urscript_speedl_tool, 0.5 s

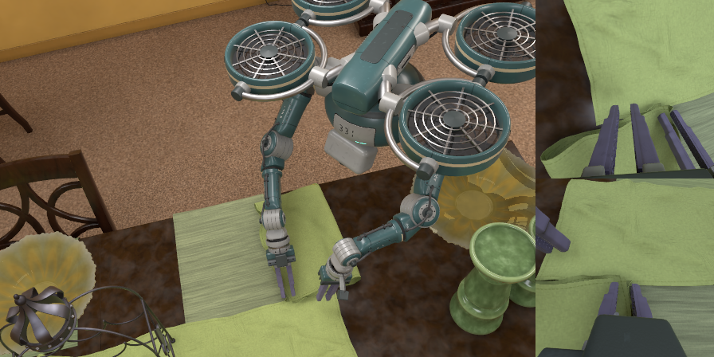R -123 1487 663, 9 76 -65, -99 0 -14, 18. L -18 1454 631, -29 95 -10, -94 -31 -13, 16. Camera 1510, -10 80 59, 99 12 0

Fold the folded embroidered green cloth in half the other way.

speedl(in_tool([0.000, -0.003, 0.000, 0.00, 0.00, 0.00]), a=5) # right
rq_move(188) # right
speedl(in_tool([0.000, 0.000, 0.000, 0.00, 0.00, 0.00]), a=5) # left
rq_move(205) # left
